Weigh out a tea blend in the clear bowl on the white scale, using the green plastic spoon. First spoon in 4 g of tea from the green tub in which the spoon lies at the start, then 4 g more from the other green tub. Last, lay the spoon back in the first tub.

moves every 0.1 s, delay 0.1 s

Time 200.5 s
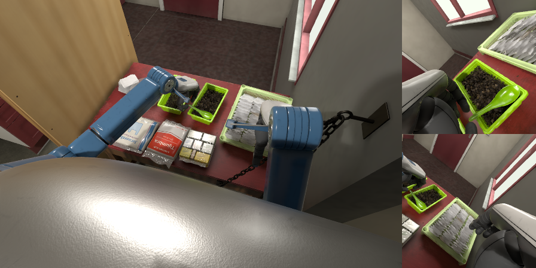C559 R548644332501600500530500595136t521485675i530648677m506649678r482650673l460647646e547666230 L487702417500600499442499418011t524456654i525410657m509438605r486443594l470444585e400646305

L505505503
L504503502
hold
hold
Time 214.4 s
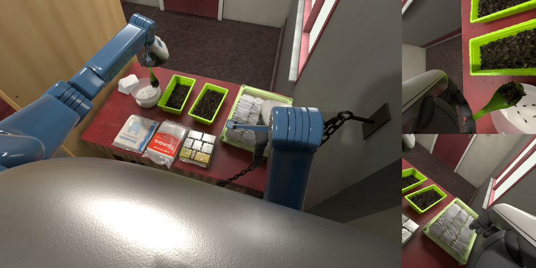C559 R548644331501600500530500595136t521485675i530648677m506649678r482650673l460647646e547666230 L432684466442580516426458448000t525447655i527425655m509436592r486440582l469441574e405616340

L459494508506491504500
L471492503509492506500
L482491497511494508500
L496489493514496510500
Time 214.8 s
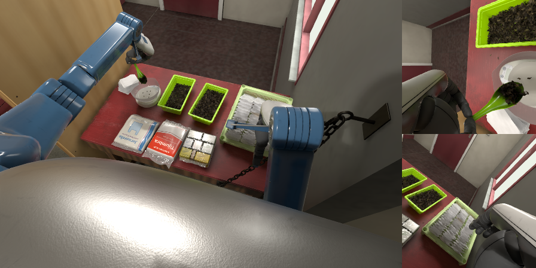C559 R548644331501600500530500595136t521485675i530648677m506649678r482650673l460647646e548666230 L414682470437576513437459434000t525447655i527425655m509436592r486440582l469441574e400615339

L503489489516497512500
L509490487517497513500
L509490487516497514500
L510492486516497514500e500512489
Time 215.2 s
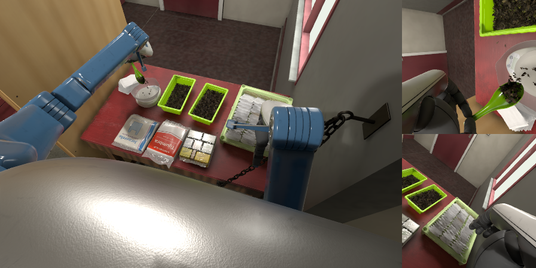C559 R549644331501600500530500595136t521485675i530648677m506649678r482650673l460647646e548666230 L413677468426563523446466423000t525447655i527425655m509436592r486440582l469441574e394620332

L510493486516497514500
L511494486516497514500
L512495486516497514500
L512496485516497514500
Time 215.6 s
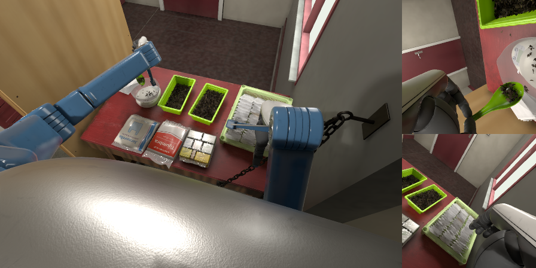C559 R548644331501600500530500595136t521485675i530648677m506649678r482650673l460647646e548666230 L415674464415543531456475414000t525447655i527425655m509436592r486440582l469441574e393625327

L512497485516497514500
L512499486514497512500
L511500488512498511500
L508499491509498509500
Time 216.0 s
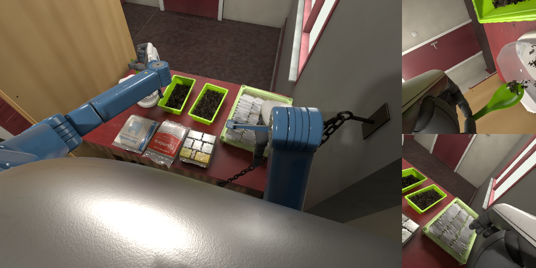C559 R548644331501600500530500595136t521485675i530648677m506649678r482650673l460647646e548666230 L418672459408521534463488408000t525447655i527425655m509436592r486440582l469441574e397631323

L506500493506499506500
hold
L502499497501500502500
hold
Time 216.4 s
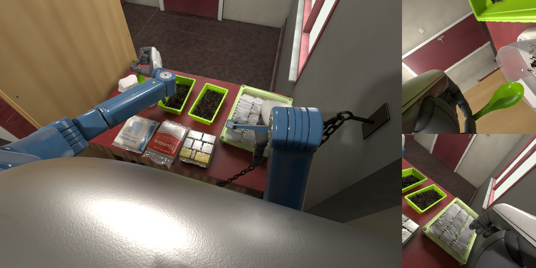C559 R548644331501600500530500595136t521485675i530648677m506649678r482650673l460647646e547666230 L420671457407510534465493406000t525447655i527425655m509436592r486440582l469441574e400633322

hold
L500498499499500499500
L499497500497501497500
L497495502494502494500
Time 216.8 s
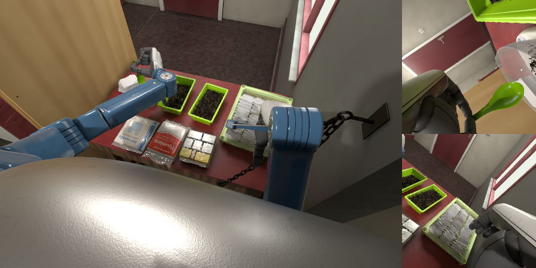C559 R548644331501600500530500595136t521485675i530648677m506649678r482650673l460647646e547666230 L420671456407511534465493407000t525447655i527425655m509436592r486440582l469441574e399633322

L496493503491503491500
L495492504488504489500
L496493505486504487500
L496494506485505487500
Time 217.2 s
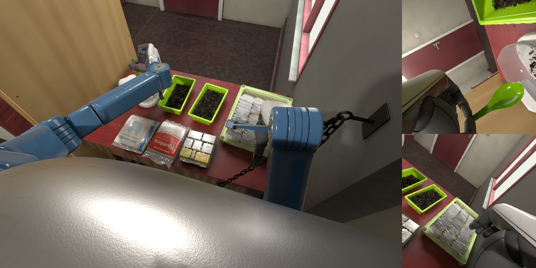C559 R548644331501600500530500595136t521485675i530648677m506649678r482650673l460647646e547666230 L419671458411527536459484410000t525447655i527425655m509436592r486440582l469441574e393629323

L498495506485505486500
L502497504486507487500
L507497503487508487500
L513498501488511488500
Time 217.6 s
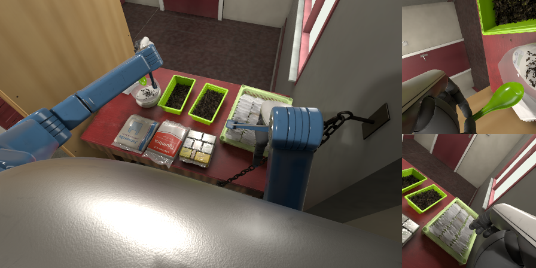C559 R548644331501600500530500595136t521485675i530648677m506649678r482650673l460647646e548666230 L419671461420549535448474418000t525447655i527425655m509436592r486440582l469441574e389624325

L516499500489513488500
L520502498490514488500
L521502499490514488500
L523502499489514488500
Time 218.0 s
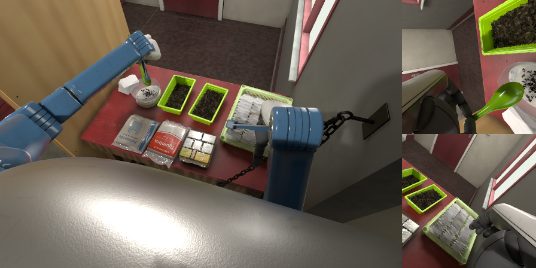C559 R548644331501600500530500595136t521485675i530648677m506649678r482650673l460647646e548666230 L426673461433563539433472431000t525447655i527425655m509436592r486440582l469441574e385620326

L523503499489514488500
L524504498489514489500
L524504498490514489500
L523503497490513490500
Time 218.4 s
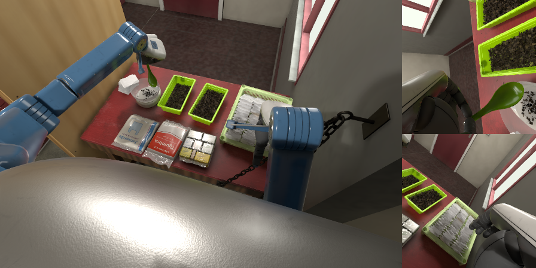C559 R549644331501600500530500595136t521485675i530648677m506649678r482650673l460647646e548666230 L436675461452578540417474450000t525447655i527425655m509436592r486440582l469441574e385617329

L519503497491511491500
L515502497493508493500
L510501497496505495500
L505500498
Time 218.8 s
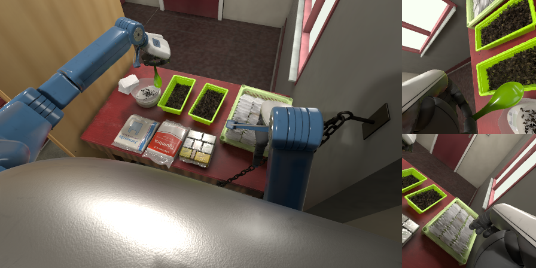C559 R548644331501600500530500595136t521485675i530648677m506649678r482650673l460647646e548666230 L445677460467587537408480467000t525447655i527425655m509436592r486440582l469441574e388615332

hold
hold
L501498498
hold
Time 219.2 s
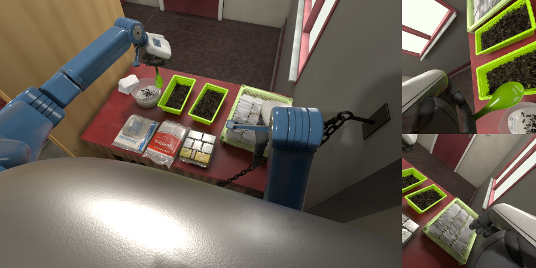C559 R548644331501600500530500595136t521485675i530648677m506649678r482650673l460647646e548666230 L446678460470588536407481469000t525447655i527425655m509436592r486440582l469441574e389615333

L504499498
L510499498500501501500
L521500497499502502500
L533501497499504504500
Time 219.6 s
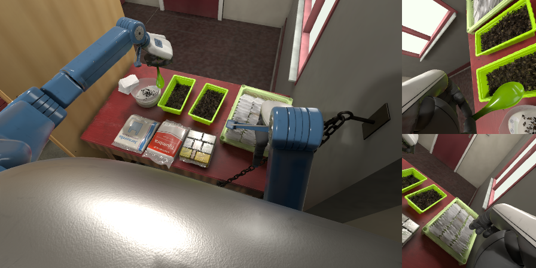C559 R549644331501600500530500595136t521485675i530648677m506649678r482650673l460647646e548666230 L449678460470588536407481470000t525447655i527425655m509436592r486440582l469441574e390615333

L546503496500506505500
L555503495500507506500
L560504494500507506500
L561503494500507506500
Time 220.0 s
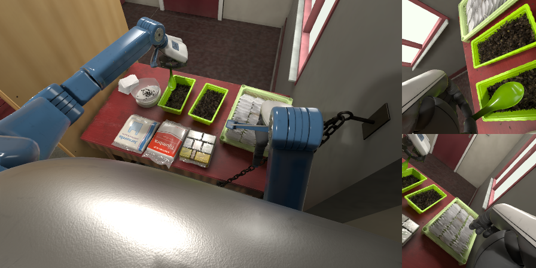C559 R548644331501600500530500595136t521485675i530648677m506649678r482650673l460647646e548666230 L467680459467586538406474477000t525447655i527425655m509436592r486440582l469441574e400616338

L561504493499507506500
L561504493499507506500
L561504493500507506500
L560505493501508505500
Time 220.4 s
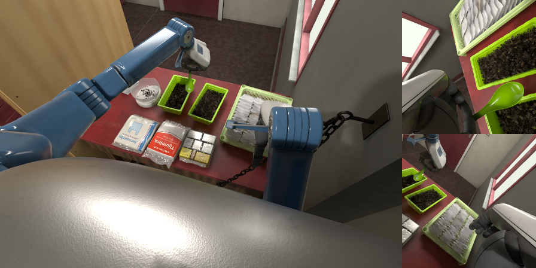C559 R548644331501600500530500595136t521485675i530648677m506649678r482650673l460647646e547666230 L491682457463584540407465487000t525447655i527425655m509436592r486440582l469441574e417617344

L556505493502508504500
L551506493505508503500
L544507493509509501500
L536510492512510498500
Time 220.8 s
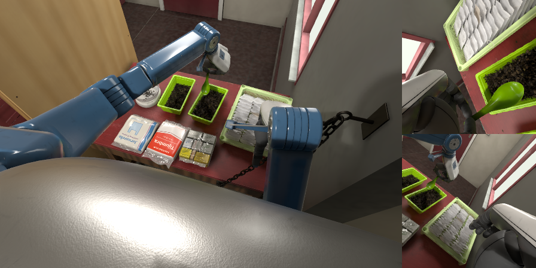C559 R548644331501600500530500595136t521485675i530648677m506649678r482650673l460647646e547666230 L512685456462580547409460495000t525447655i527425655m509436592r486440582l469441574e434617347

L526513491512509497500e499514491
L517516491511507497500
L508518490509505497500
L501520487506503498500
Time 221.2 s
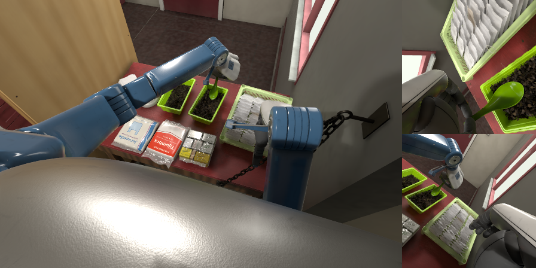C559 R548643331501600500530500595136t521485675i530648677m506649678r482650673l460647646e547666230 L523691453471571563407462499000t525447655i527425655m509436592r486440582l469441574e435623342

L497517485
L495513483499501500500
L495509483496501500500
L496507484494500501500
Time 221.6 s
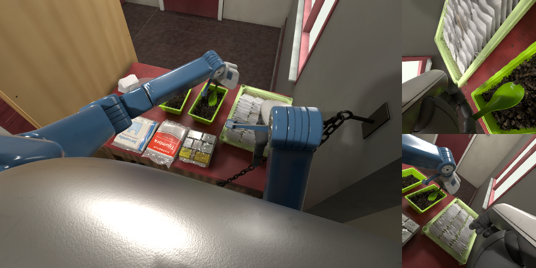C559 R548643331501600500530500595136t521485675i530648677m506649678r482650673l460647646e547666230 L522697448472571565407463500000t525447655i527425655m509436592r486440582l469441574e431627339

L497506485493500502500
L497505486492500503500
L496503487492500503500
L497501488492499503500
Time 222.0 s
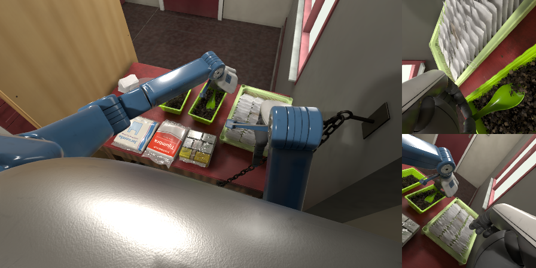C559 R548644331501600500530500595136t521485675i530648677m506649678r482650673l460647646e547666230 L520700443470576558408461504000t525447655i527425655m509436592r486440582l469441574e430627339

L497495491493499502500
L497487494494498502500
L496481497495497501500
L495477499496496501500
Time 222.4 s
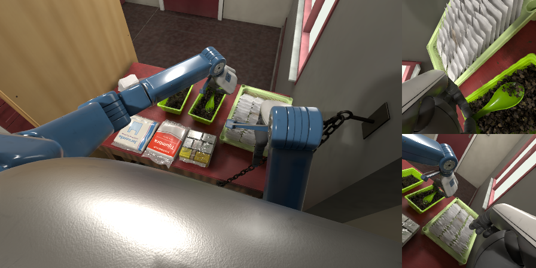C559 R548643331501600500530500595136t521485675i530648677m506649678r482650673l460647646e547666230 L518697439467580550409459506000t525447655i527425655m509436592r486440582l469441574e431624341

L494478501498495501500
L496482501499496501500
L497489500499497500500
hold
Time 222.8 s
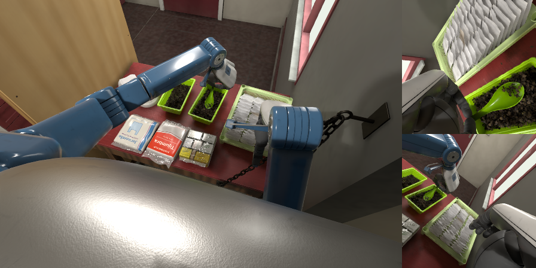C559 R548643331501600500530500595136t521485675i530648677m506649678r482650673l460647646e547666230 L517690439464581546409459503000t525447655i527425655m509436592r486440582l469441574e430622342

hold
L501499498500500501500
hold
hold
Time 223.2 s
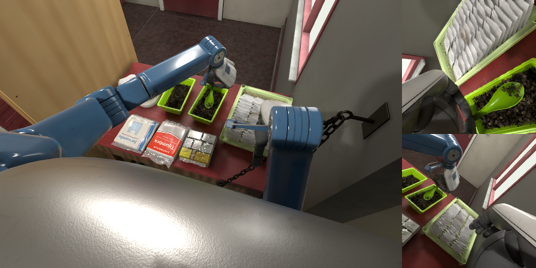C559 R548643331501600500530500595136t521485675i530648677m506649678r482650673l460647646e547666230 L516690439464581546409458502000t525447655i527425655m509436592r486440582l469441574e430622342

L500499499
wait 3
L496497501500499500500
L489496504499498500500
L478494509499496500500
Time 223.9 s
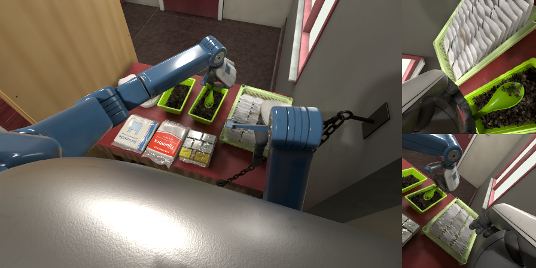C559 R548643331501600500530500595136t521485675i530648677m506649678r482650673l460647646e547666230 L515690440463581545409458502000t525447655i527425655m509436592r486440582l469441574e429622343

L469493513498494500500
L460491517497491501500
L455490519497490501500
L451491519498489501500
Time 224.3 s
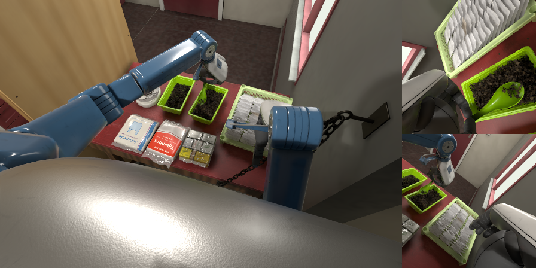C559 R548643331501600500530500595136t521485675i530648677m506649678r482650673l460647646e547666230 L504688444460582540409458496000t525447655i527425655m509436592r486440582l469441574e425620343

L450493519499489501500
L449494518500489501500
L448495517501489501500
L447496517502489501500
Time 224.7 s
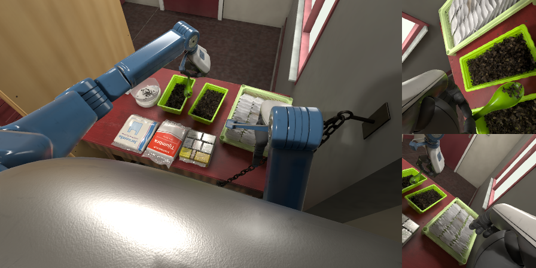C559 R548643331501600500530500595136t521485675i530648677m506649678r482650673l460647646e547666230 L481685453453583531412457481000t525447655i527425655m509436592r486440582l469441574e415616344

L447497516503489501500
L447497516503489501500
L446497515503489502500
L447497515503489501500e486491500
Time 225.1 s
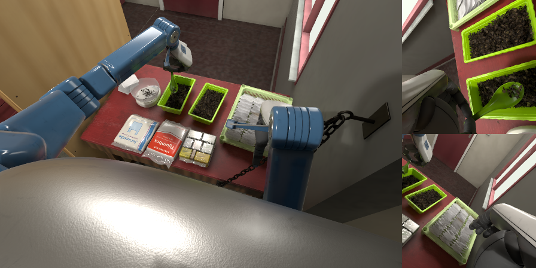C559 R548643331501600500530500595136t521485675i530648677m506649678r482650673l460647646e547666230 L461685459449582526415457468000t525447655i527425655m509436592r486440582l469441574e409615343

L447497514503488501500e487491501
L448496514503488501500
L448496514503489502500
L448496514503489502500
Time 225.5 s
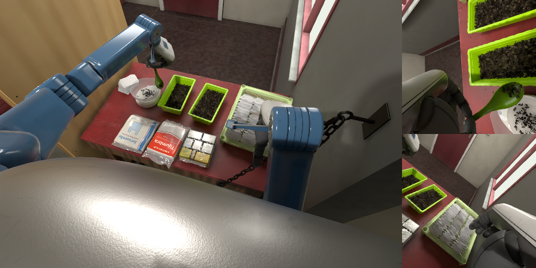C559 R548644331501600500530500595136t521485675i530648677m506649678r482650673l460647646e547666230 L437684466444581519423458451000t525447655i527425655m509436592r486440582l469441574e402611342

L449496513503489502500
L454495510505490502500
L461494508507491503500
L472492502509493506500
